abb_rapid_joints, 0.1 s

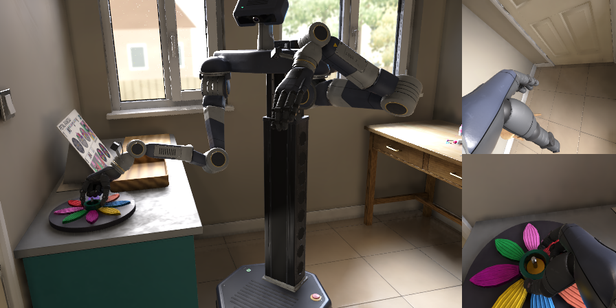R joints -26 29 57 87 -12 -52 40, 616 -330 42, 57 31 -76, 47 -88 -1, 36, tips 15 11 124, 15 79 125, 6 45 63, -10 43 56, -22 42 51. L joints 79 95 -47 116 91 -97 37, 395 298 343, 0 0 -100, -100 0 0, 96, tips 15 12 123, 21 -106 124, 4 -106 125, -13 -107 122, -28 -104 102. Torso joints 555. Base. Camera 1259 787 547, -75 -59 -28, -61 79 -4
T_ROB_R: MoveAbsJ [-26.1,29.2,57.3,87.1,-12.0,-51.6,40.0], vmax, fine, tool0;
T_ROB_R: g_MoveTo 36.2;
T_ROB_R: Set_thumb [15.3,10.7,124.4];
T_ROB_R: Set_index [15.4,79.0,125.2];
T_ROB_R: Set_middle [6.5,44.8,63.2];
T_ROB_R: Set_ring [-10.4,43.2,55.8];
T_ROB_R: Set_little [-22.0,42.0,50.6];
T_ROB_L: MoveAbsJ [79.5,94.7,-47.0,115.9,90.6,-97.0,37.0], vmax, fine, tool0;
T_ROB_L: g_MoveTo 96.0;
T_ROB_L: Set_thumb [15.1,12.0,123.1];
T_ROB_L: Set_index [21.1,-105.7,124.2];
T_ROB_L: Set_middle [4.0,-106.2,125.3];
T_ROB_L: Set_ring [-12.5,-106.9,121.5];
T_ROB_L: Set_little [-28.1,-104.4,102.2];
Set_torso [554.8];
Set_base [0.0,0.0,0.0];

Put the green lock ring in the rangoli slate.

T_ROB_R: MoveAbsJ [-26.1,29.2,57.3,87.1,-12.1,-51.7,40.0], vmax, fine, tool0;
T_ROB_R: g_MoveTo 38.5;
T_ROB_R: Set_thumb [15.3,8.7,124.4];
T_ROB_R: Set_index [15.4,81.0,125.2];
T_ROB_R: Set_ring [-10.8,42.8,55.4];
T_ROB_R: Set_little [-21.2,41.1,51.2];
